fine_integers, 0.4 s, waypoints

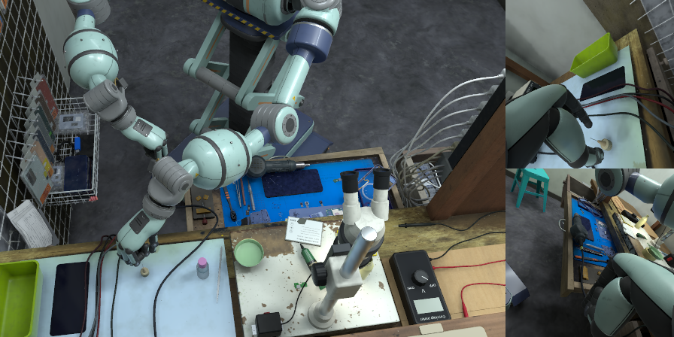R 543 75 90, 0 -1 -100, -31 95 0, 0, tips 21 44 80, 17 48 125, 6 44 74, -10 40 66. L 780 259 130, 8 16 -98, -96 26 -4, 21, tips 15 -22 124, 15 -71 125, 6 -43 74, -10 -40 66. Camera 1011 662 1103, -48 -29 -83, -59 80 6
54302,7542,9010,4904,-30971,94,0,2115,4385,8029,1721,4776,12452,606,4381,7415,-1032,3999,6586,77998,25891,12988,-18133,23648,1125,2054,1497,-2172,12450,1517,-7104,12539,596,-4349,7412,-991,-4033,6590

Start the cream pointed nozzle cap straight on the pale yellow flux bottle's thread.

54301,7541,9009,4905,-30970,93,0,2093,4400,8070,1689,4850,12507,605,4380,7406,-1030,3990,6642,79015,26717,10784,-23662,22237,-2165,2072,1494,-2149,12430,1449,-7157,12546,586,-4326,7497,-993,-4033,6581
